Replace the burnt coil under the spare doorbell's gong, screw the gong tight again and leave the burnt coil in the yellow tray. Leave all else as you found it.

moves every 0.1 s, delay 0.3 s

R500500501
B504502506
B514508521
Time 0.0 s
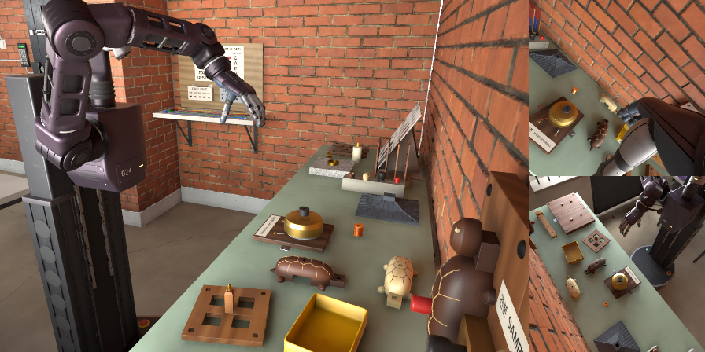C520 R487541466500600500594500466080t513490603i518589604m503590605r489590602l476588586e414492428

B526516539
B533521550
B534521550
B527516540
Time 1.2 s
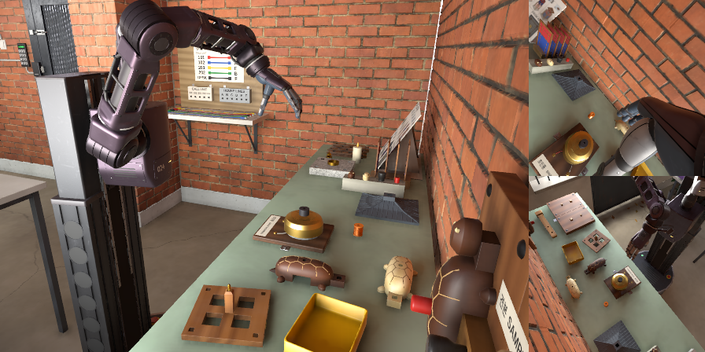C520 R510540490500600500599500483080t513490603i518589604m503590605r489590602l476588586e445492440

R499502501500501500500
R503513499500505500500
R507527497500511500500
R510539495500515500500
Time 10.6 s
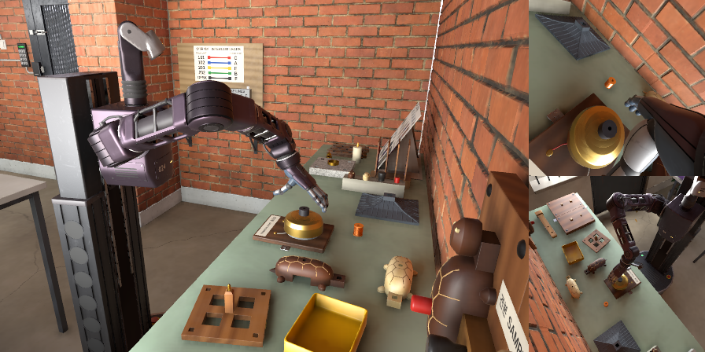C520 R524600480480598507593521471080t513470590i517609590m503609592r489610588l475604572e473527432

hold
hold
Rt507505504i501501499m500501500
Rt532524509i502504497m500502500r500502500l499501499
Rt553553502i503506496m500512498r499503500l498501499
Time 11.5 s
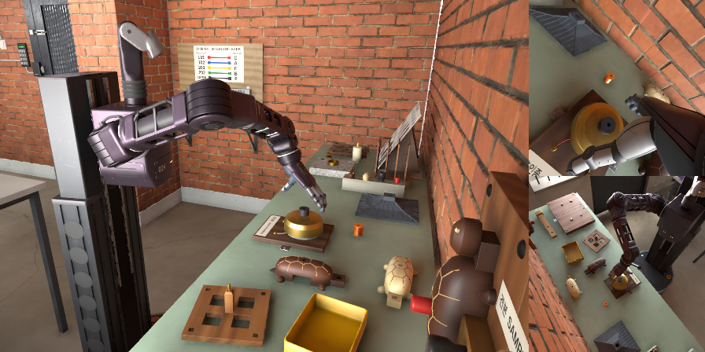C520 R523599480476597509591526467080t553500598i520614587m503617591r489613588l473604571e473527433

Rt483515496i501500500m500499501r499500500l498501498
Rt490499507i501494506m500469519r500488509l499499501
Rt488491514i502483514m501425510r503445516l502475515
Rt482486515i502479516m501410474r506415489l510440508
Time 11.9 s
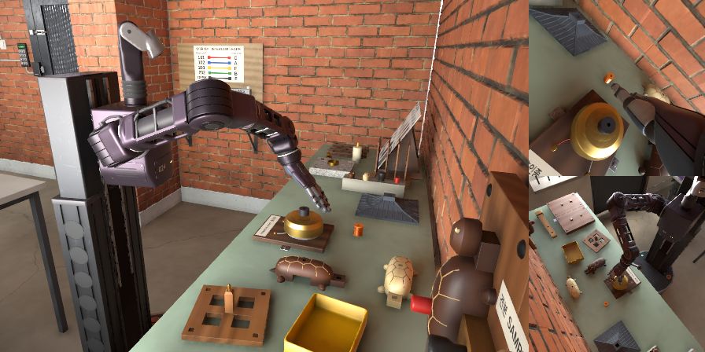C520 R523599480476597509591526467028t557583561i522620582m503628587r486620584l467603572e473527433

Rt479485511i501483512m501437449r505426461l514431479
Rt484491504r504463453l511453460
Rt491494502i500493503r501493472l506484467
Rt497497500i500495502m500500494l503500485
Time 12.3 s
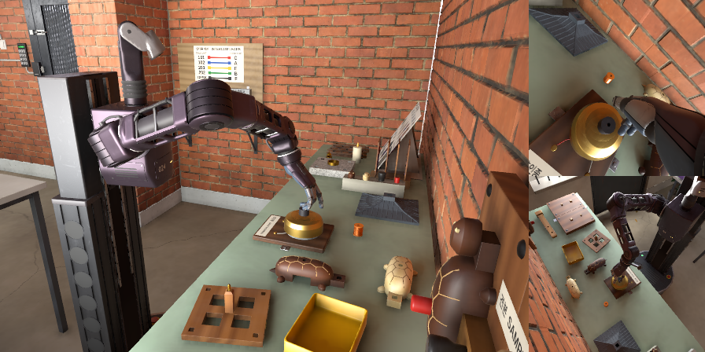C520 R523599480476597509591526467000t540574577i525603596m504542587r489550592l474562588e473527433

Ri500496502r500500495l501501495
R499506501r500501496l500501497
R499513500
R499517500l500500499
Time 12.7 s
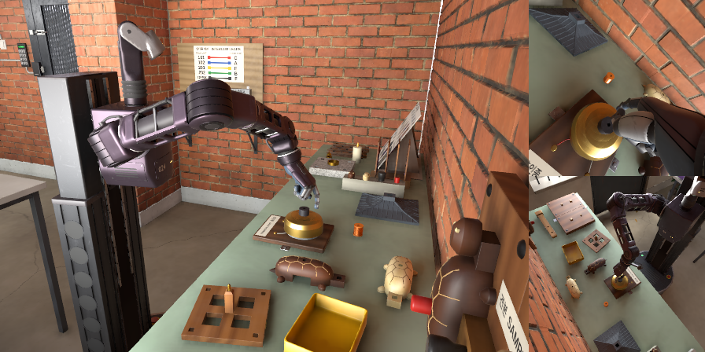C520 R523599480476597509591526467000t527566579i524594601m505534555r492531553l482531548e473527433

R500515501
R501510511
R503505524
R496503533e510499524
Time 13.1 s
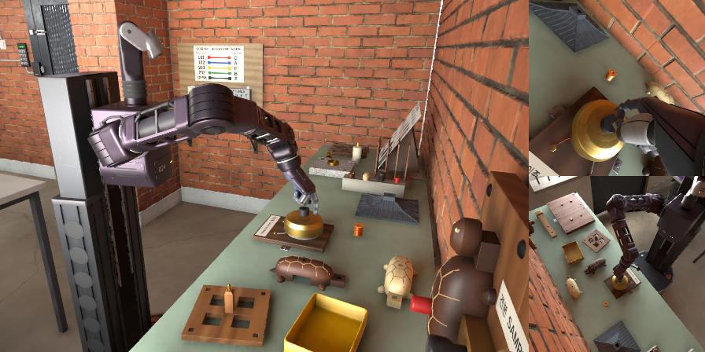C520 R523604480476597509591526467000t527566579i524592602m505534554r492532549l481532546e474529433

R484503532e506495520
R471502521e500491509
R463501508
R463501493i499495502
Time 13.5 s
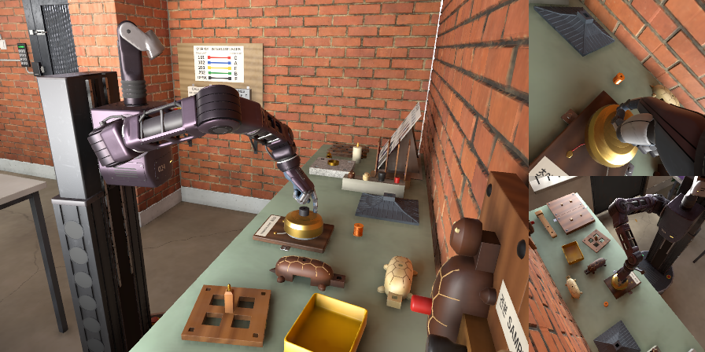C520 R523605488477597508591525467000t527566579i524594601m505534554r492532549l482532546e477530438

R466501480
R478501468i495496501
R491502462i495499500
R507502464
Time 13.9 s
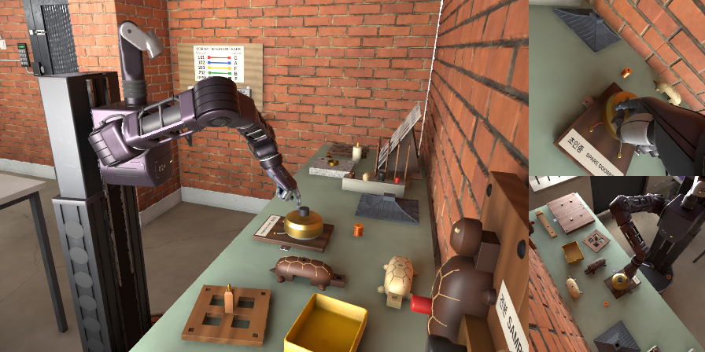C520 R510605491477597509592524468000t527566579i529592602m505534554r492532549l482532546e475526439

R519502469i497503499
R530502480
R536503492i500507498e507507507
R536503509i501506498e514506519
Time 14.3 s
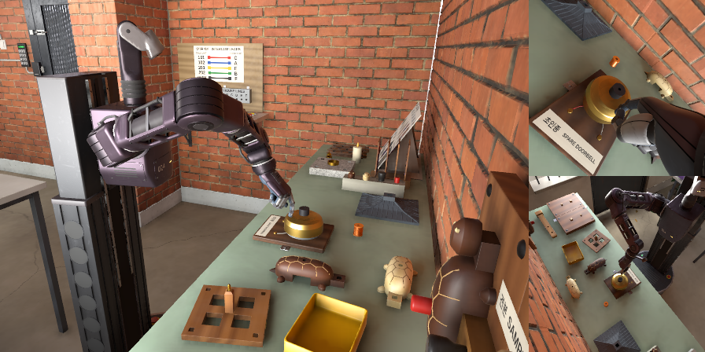C520 R508605477477597509591525468000t527566579i523586603m505534554r492532549l482532546e469526427

R531502522i501504499e518507527
R520502531i501502500e518505530
R507501537i502502500
R492500537i502500501
